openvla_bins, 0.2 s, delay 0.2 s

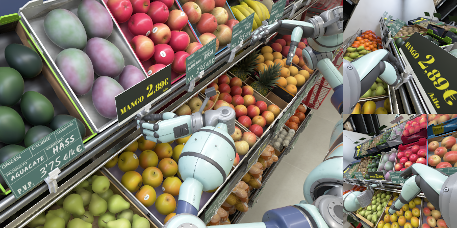R 294 -186 844, -60 79 -6, -79 -59 19, 96, tips 15 -12 123, 21 106 124, 4 106 125, -13 107 122. L -77 11 794, -77 -23 60, 63 -48 62, 3, tips 8 -38 122, 21 -63 125, 4 -49 126, -12 -52 122. Camera 1883, 1 -78 -62

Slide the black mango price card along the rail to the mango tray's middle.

128 128 128 128 128 128 255 128 128 128 128 128 128 128 128 128 128 128 128 135 130 123 128 128 128 49 127 141 130 128 117 129 128 115 131 127 114 130
